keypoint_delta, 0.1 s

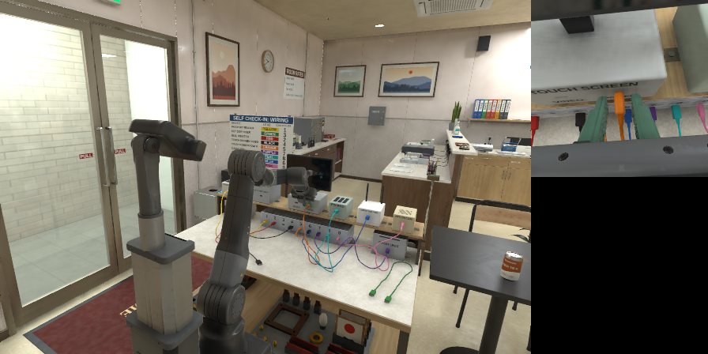R 216 471 1357, 32 77 55, 86 0 -50, 27. Base. Camera 656, 0 24 97, 100 -2 0

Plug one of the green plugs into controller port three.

R498497494499500500499500500
